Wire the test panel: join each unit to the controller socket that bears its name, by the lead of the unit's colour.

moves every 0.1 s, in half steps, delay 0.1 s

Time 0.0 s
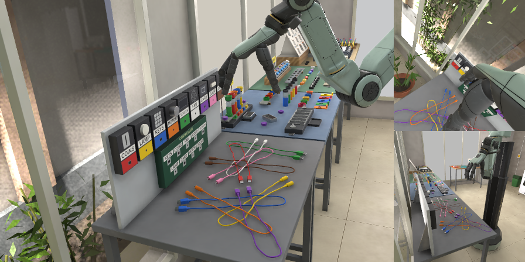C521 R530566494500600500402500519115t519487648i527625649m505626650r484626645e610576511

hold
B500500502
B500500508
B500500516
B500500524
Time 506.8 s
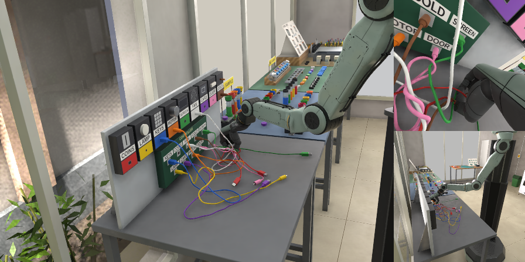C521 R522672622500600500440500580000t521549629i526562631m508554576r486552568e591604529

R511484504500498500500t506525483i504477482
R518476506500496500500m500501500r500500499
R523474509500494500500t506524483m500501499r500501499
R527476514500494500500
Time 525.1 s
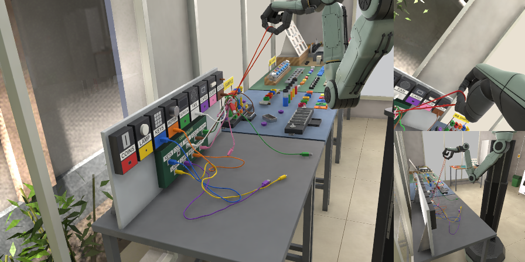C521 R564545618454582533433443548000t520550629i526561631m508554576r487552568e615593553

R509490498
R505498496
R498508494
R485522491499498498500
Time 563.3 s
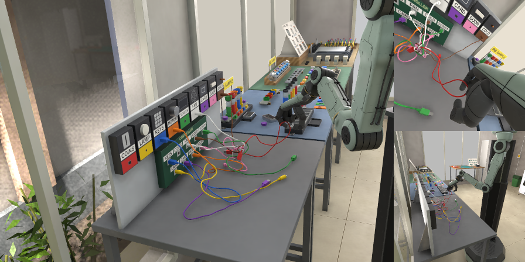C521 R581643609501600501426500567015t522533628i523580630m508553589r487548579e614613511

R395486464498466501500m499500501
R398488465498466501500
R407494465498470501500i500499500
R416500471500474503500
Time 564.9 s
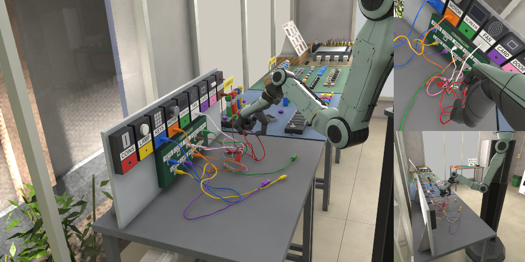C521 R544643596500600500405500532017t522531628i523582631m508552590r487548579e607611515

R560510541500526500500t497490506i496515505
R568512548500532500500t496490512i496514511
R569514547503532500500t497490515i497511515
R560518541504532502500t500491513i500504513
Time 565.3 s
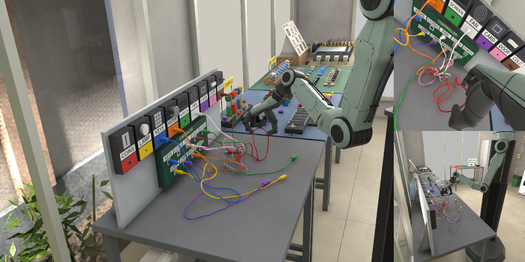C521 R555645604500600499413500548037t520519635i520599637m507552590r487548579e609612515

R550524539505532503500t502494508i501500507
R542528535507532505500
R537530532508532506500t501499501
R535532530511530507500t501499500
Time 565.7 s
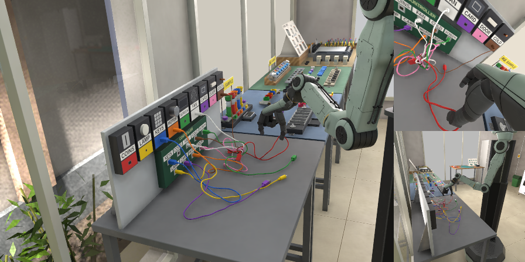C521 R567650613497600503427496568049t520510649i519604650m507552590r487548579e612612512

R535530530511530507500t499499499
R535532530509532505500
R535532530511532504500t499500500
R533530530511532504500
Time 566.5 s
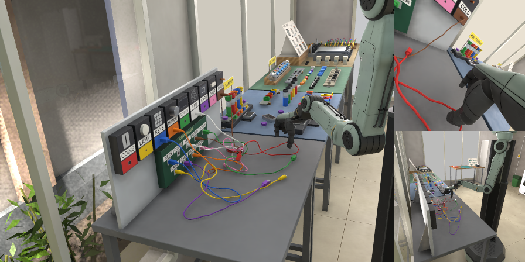C521 R583664628492597521468477592050t520509649i519603650m507552590r487548579e615614504

R511508522514516501500
R508504522513514500500
R507500521511512501500
R507490521507508502500
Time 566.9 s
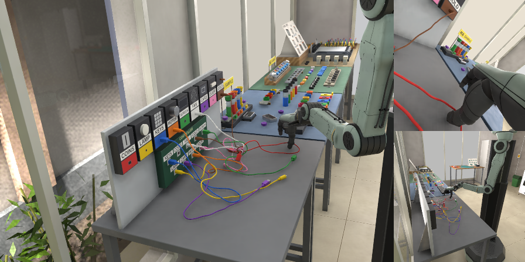C521 R585665633493595531479468593050t520509649i519603650m507552590r487548579e614614504

R505480522
R503474523
R501472520
R501470517502500499500
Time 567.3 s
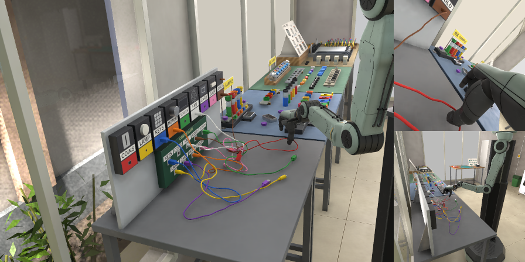C521 R586660638493594533482466592050t520509649i519603650m507552590r487548579e614613508

R502472519
R501480514
R501488507
R501494504
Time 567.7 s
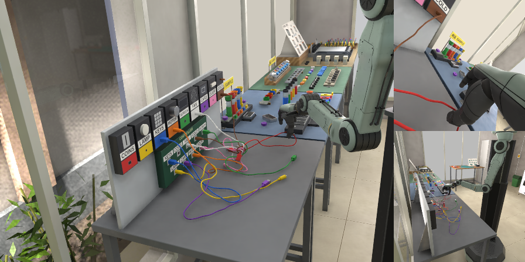C521 R586655642494594534482466592050t520509649i519603650m507552590r487548579e614613511

hold
hold
hold
R494492489498492501500t500502499i500497498
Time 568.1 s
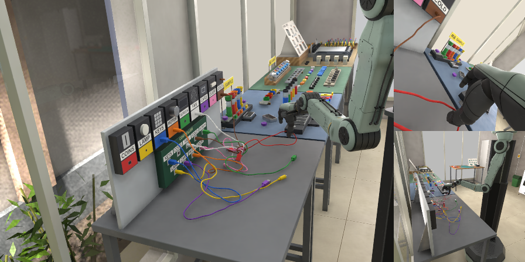C521 R586655642494594534482466592050t520509649i519603650m507552590r487548579e614613511

R487484477497480500500t500505494i500493492
R477476459497466500500t500509487i501491487
R467470441496456501500t502511482i503492484
R458472431497452500500t502509486i503492489m501500500
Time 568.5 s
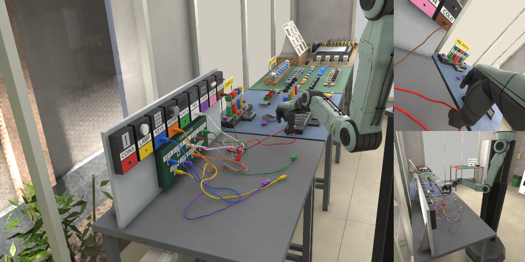C521 R582651635488595530465467588036t520518639i520593639m507552590r487548579e615613507

R453480427498452501500t501508493i501491495
R451492421498454501500t500507498i501491499
R450498420500456503500t500508500
R448502421500456503500t500496500i500499499
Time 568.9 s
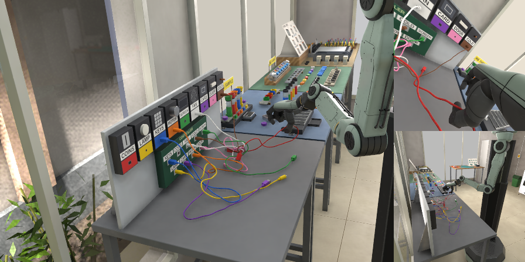C521 R573647621480595525439468573021t522527629i523583631m508552590r487548579e615614503

R449500423500458503500t501500499i501496499m500500498r500501498
R452500423500460503500t500500499i500499500m499500500r500500501
R456500430500464503500t500504500r500500501
R465502448498472504500t500501500i500500501m500500501
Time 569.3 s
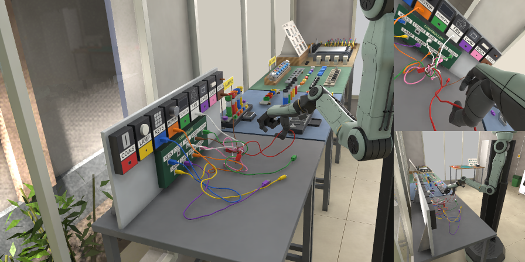C521 R562647603472594519420466550018t522529628i523579630m508552589r487549579e616615497

R478502467497482503500t500502499i500496499m500500499r500500499
R489500483498490501500t500501500i500501500m501500500r500501500
Rt500502501i500502500r500500501
Rt500502501m500500501r500500501
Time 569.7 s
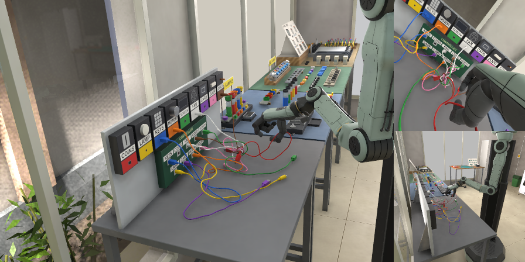C521 R556647595468594514414465537015t522531628i523579630m508552589r487549579e616615496

hold
hold
hold
hold
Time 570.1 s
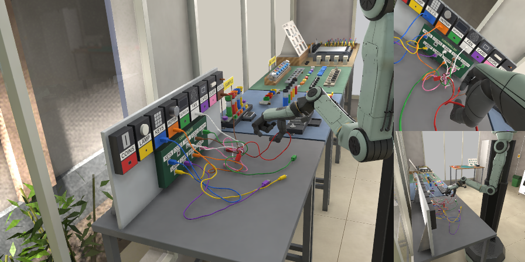C521 R556647595468594514414465537014t522533629i523580630m508552590r487548580e616615496

hold
hold
R501502502497500497500t500496500i499503500
R503504503496502493500t500493500i499507500
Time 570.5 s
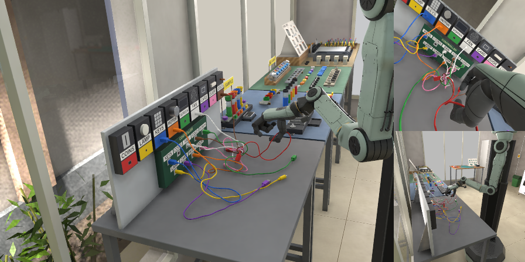C521 R556647595468594514414465537014t522533629i523580630m508552590r487548580e616615496

R502508506495502488500t499490501i498509501
R505510509493502485500t496490506i498510506
R506512511492502484500t495488513i497509511
R506512511493504482500t498488515i498510515
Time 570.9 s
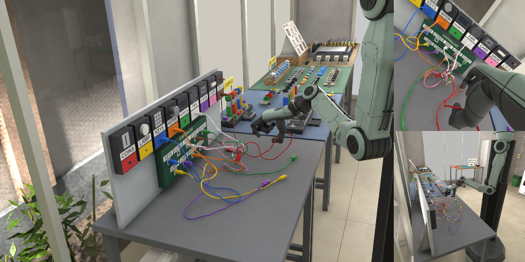C521 R557649596478597510412476540033t520521633i521593635m508552590r487548580e615614501

R506512511493504482500t500488513i500506512
R505510512492502484500t502492507i500510507
R506512511490502482500t502496502i500507502
R506512511492502481500t501497500
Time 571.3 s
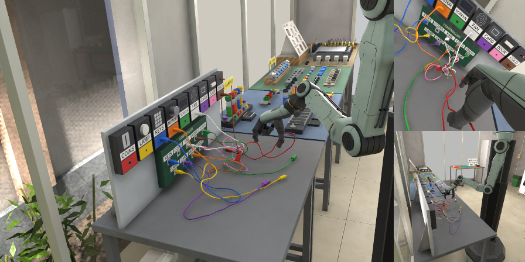C521 R559652598489599505410488543052t519507649i520603650m508552590r487548580e613614505

R505512512492504481500
R505512512490504482500t499498500
R506512511492502484500
R507512512492502484500
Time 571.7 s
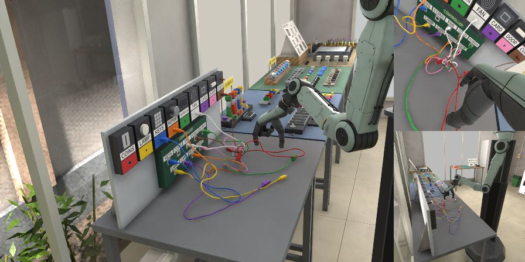C521 R561655601505600497411506545057t519504649i519608650m508552590r487548580e610612513

R506514511490502482500
R505512512490504482500
R505512512492504484500
R506512511492502484500
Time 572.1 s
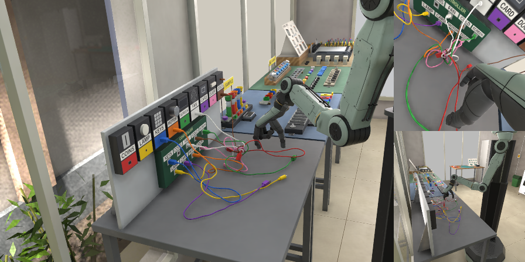C521 R563658603518598489414521546057t519504649i519608650m508552590r487548580e607610520

R506512511490502482500
R506512511490502482500
R505512512492502484500
R505510509493502485500
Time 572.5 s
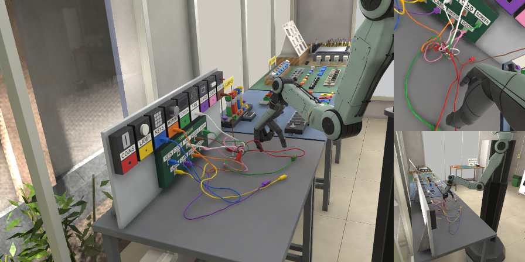C521 R565661605529594482418534546057t519504649i519608650m508552590r487548580e604608525

R504508507495502488500
R504504505496502493500
R501502502
hold
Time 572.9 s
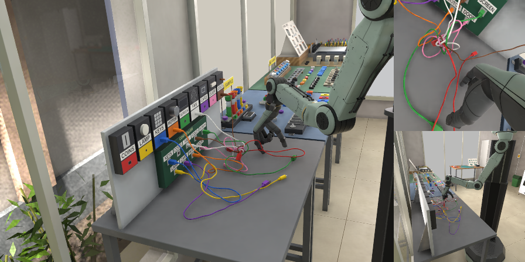C521 R566663606538590477422544545057t519504649i519608650m508552590r487548580e601606530

R500500500500500500500
hold
R500498500t500501500i500497500
R499492498503498503500t500504500i500494500
R497484497505496509500t500507499i500491494
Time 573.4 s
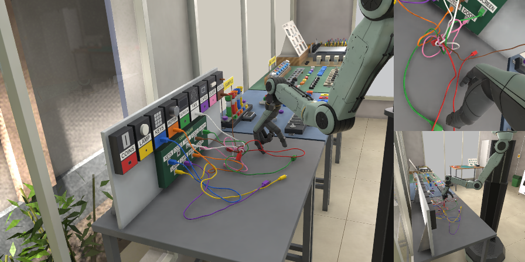C521 R566662606537590478422543545054t519505649i519605650m508552590r487548580e602606530

R495470494509496514500t501509495i501490489
R491458489512494518500t501510488i502491485
R479456478516490523500t502511482i502492487
R465460467520486528500t502508485i502492492
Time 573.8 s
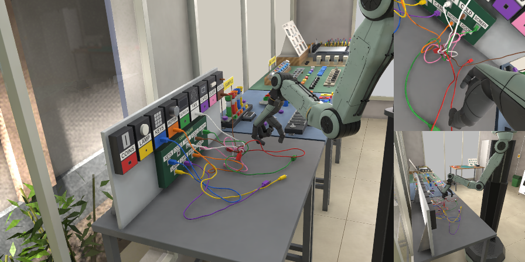C521 R564655605527595487416530545036t520517640i521592635m508552590r487548580e604608526

R448464449524482529500t501508492i501491497
R438470437527480530500t501509498i501494500
R435478437527480530500t500509500i500495500
R436486444524482527500t499497500i500499499m500500499r500500499
